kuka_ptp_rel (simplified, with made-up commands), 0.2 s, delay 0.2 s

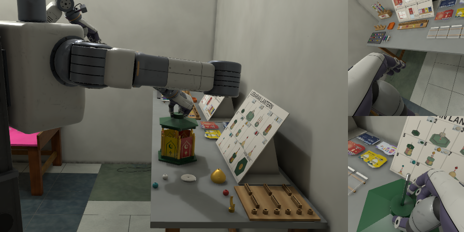R joints 83 36 -97 111 35 -76 129, 597 -81 178, 27 39 -88, 83 -56 1, 22, tips 18 21 124, 17 72 125, 6 45 62, -10 43 56, -22 42 51. L joints 64 64 -24 112 70 -104 31, 503 368 404, 0 0 -100, -100 0 0, 96, tips 15 12 123, 21 -106 124, 4 -106 125, -13 -107 122, -28 -104 102. Torso joints 695. Base. Camera -420 -868 528, 75 60 -27, 63 -77 4

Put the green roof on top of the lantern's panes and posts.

R: PTP_REL {A1 -0.14, A2 -0.04, A3 -0.02, A4 -0.15, A5 -0.12, A6 0.11, A7 0.00}
R: GRIP(7.6)
L: PTP_REL {A1 0.04, A2 -0.07, A3 -0.06, A4 -0.07, A5 -0.06, A6 -0.01, A7 -0.02}
